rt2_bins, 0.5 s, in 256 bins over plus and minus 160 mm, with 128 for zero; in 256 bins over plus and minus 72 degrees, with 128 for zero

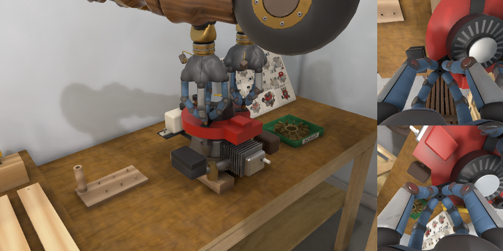R 583 -94 983, 0 0 -100, 100 8 0, 19, tips 0 -20 177, 20 -1 177, 1 19 177, -19 0 177. L 556 68 984, 0 -1 -100, 76 -65 0, 19, tips 0 19 177, 20 0 177, 0 -19 177, -19 0 177. Base. Camera -173 508 1373, 79 -41 -45, -48 -88 -4

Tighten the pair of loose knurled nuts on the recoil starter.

0 128 128 132 128 128 139 235 128 110 139 154 127 146 130 152 145 102 130 146 128 128 130 128 128 139 236 128 146 139 155 127 147 127 102 146 103 129 145 128 128 128
